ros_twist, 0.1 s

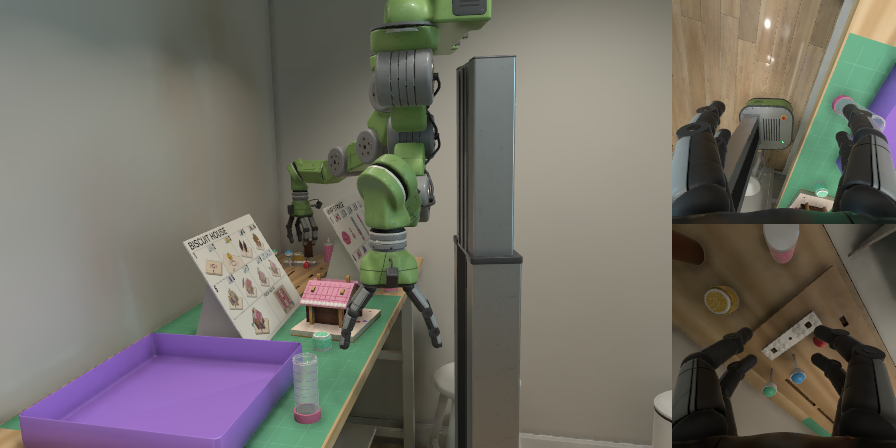R 408 -640 105, 0 0 -100, -64 77 0, 68, tips 18 -42 147, 18 42 147, -18 41 147, -18 -42 147. L 132 492 157, 0 0 -100, 100 1 0, 126, tips 18 74 147, 18 -74 147, -18 -74 147, -18 74 147. Base. Camera 160 1396 496, 6 -99 -16, -100 -5 -3

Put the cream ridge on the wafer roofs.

right_twist: {linear: {x: 0.010, y: 0.013, z: -0.009}, angular: {x: 0.00, y: 0.01, z: 0.67}}
right_gripper: {position: 0.100}
right_thumb: {thumb_x: 0.000, thumb_y: -0.060, thumb_z: 0.000}
right_index: {index_x: 0.000, index_y: 0.053, index_z: 0.001}
right_middle: {middle_x: 0.000, middle_y: 0.058, middle_z: 0.001}
right_ring: {ring_x: 0.000, ring_y: -0.055, ring_z: 0.001}
left_twist: {linear: {x: 0.000, y: 0.000, z: 0.000}, angular: {x: 0.00, y: 0.00, z: 0.00}}
left_gripper: {position: 0.126}
left_thumb: {thumb_x: 0.000, thumb_y: 0.000, thumb_z: 0.000}
left_index: {index_x: 0.000, index_y: 0.000, index_z: 0.000}
left_middle: {middle_x: 0.000, middle_y: 0.000, middle_z: 0.000}
left_ring: {ring_x: 0.000, ring_y: 0.000, ring_z: 0.000}
cmd_vel: {linear: {x: 0.000, y: 0.000}, angular: {z: 0.00}}
